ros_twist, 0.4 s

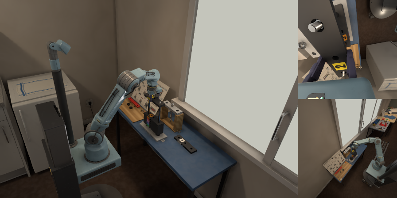R 532 76 306, 0 0 -100, -100 0 0, 55. Base. Camera -248 -1043 1108, 48 72 -50, 84 -54 3

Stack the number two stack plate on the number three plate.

twist: {linear: {x: -0.002, y: -0.001, z: -0.198}, angular: {x: 0.00, y: 0.00, z: 0.00}}
gripper: {position: 0.045}
cmd_vel: {linear: {x: 0.000, y: 0.000}, angular: {z: 0.000}}
